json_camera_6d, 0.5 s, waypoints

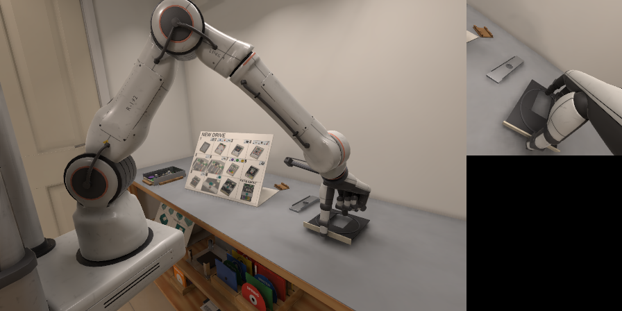R 317 198 732, 6 95 30, 74 -24 63, 83, tips 21 -5 177, 21 137 178, 9 62 92, -14 58 82, -30 58 74. Base. Camera 419, -7 -97 -23
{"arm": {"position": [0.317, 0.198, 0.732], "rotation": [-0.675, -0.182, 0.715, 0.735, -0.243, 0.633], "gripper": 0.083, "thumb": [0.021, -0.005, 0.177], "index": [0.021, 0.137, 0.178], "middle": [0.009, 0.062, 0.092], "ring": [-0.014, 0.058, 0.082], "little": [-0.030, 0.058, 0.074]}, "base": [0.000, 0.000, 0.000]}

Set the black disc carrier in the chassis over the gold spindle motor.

{"arm": {"position": [0.251, 0.113, 0.744], "rotation": [-0.675, -0.181, 0.715, 0.735, -0.241, 0.634], "gripper": 0.069, "thumb": [0.021, 0.006, 0.179], "index": [0.022, 0.125, 0.180], "middle": [0.010, 0.064, 0.089], "ring": [-0.014, 0.060, 0.080], "little": [-0.030, 0.059, 0.072]}, "base": [0.000, 0.000, 0.000]}
